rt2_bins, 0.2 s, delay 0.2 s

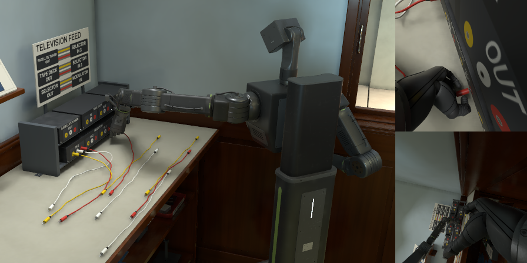R 245 -115 63, 2 86 50, 98 8 -18, 81, tips 13 -11 103, 18 89 104, 4 90 105, -10 90 102, -23 87 86. L 630 502 45, 77 -9 -64, 54 -43 72, 11, tips 15 -23 91, 14 -57 92, 6 -37 60, -8 -34 53, -18 -33 49. Base. Camera -1489 1171 892, 83 -43 -36, -45 -89 3

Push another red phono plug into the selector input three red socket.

0 128 128 128 128 128 128 0 128 128 128 128 128 128 128 128 128 128 128 128 128 128 128 124 123 128 137 120 128 221 128 128 128 128 128 128 128 128 128 128 128 129 128 128 128 128 128 128
